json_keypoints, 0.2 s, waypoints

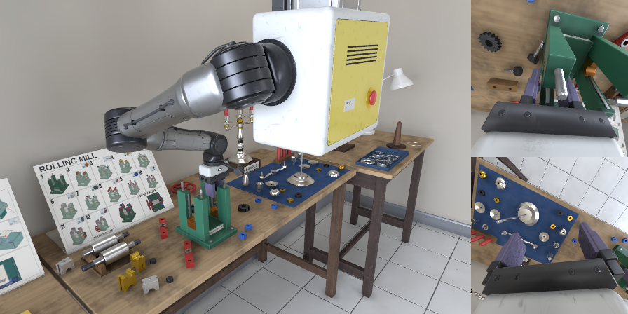R 327 -422 320, -31 -21 -93, -57 82 0, 94. L 390 -16 140, 1 0 -100, 0 100 0, 33. Base. Camera -376 710 625, 64 -70 -32, -74 -67 -2
{"right": {"points": [363.6, -396.4, 431.1, 359.4, -468.8, 319.7, 294.0, -375.4, 319.9]}, "left": {"points": [389.8, -16.2, 259.9, 390.5, 10.4, 139.9, 390.5, -42.5, 139.9]}, "base": [0.0, 0.0, 0.000]}

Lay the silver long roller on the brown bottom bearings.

{"right": {"points": [363.6, -396.4, 431.0, 359.3, -468.8, 319.7, 294.0, -375.4, 319.9]}, "left": {"points": [389.9, -16.1, 259.9, 390.5, 13.5, 139.9, 390.5, -45.4, 139.8]}, "base": [0.0, 0.2, 0.000]}
